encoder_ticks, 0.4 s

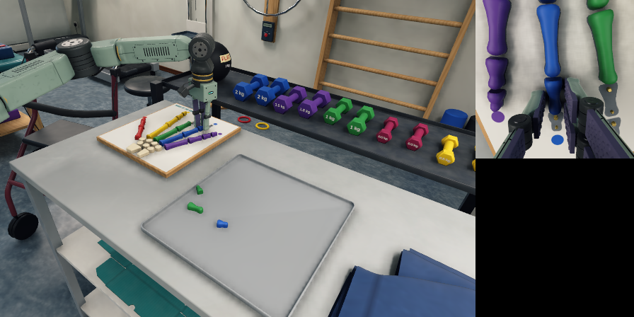R joints -16 99 85 73 83 97 135, 798 -219 40, 0 0 -100, 21 98 0, 19. Torso joints 563. Base. Camera 126 -839 511, 68 48 -55, 60 -80 5
1867,3171,3020,2876,2992,3150,3581,19,563,0,0,2048

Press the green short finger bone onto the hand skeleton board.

1869,3174,3018,2871,2990,3153,3585,19,563,0,0,2048
